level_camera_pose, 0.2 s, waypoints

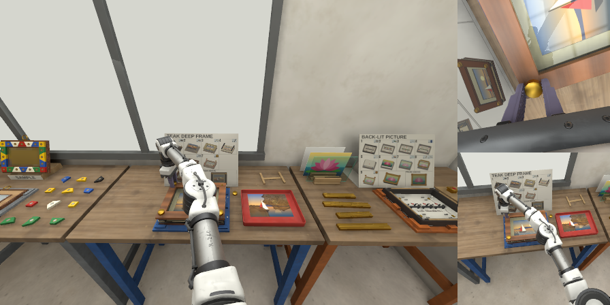R -283 556 630, 0 100 -1, -15 -1 -99, 26. Base. Camera 623, 0 51 86, 100 0 0
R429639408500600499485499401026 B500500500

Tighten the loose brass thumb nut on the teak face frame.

R429639408501600500441500419036
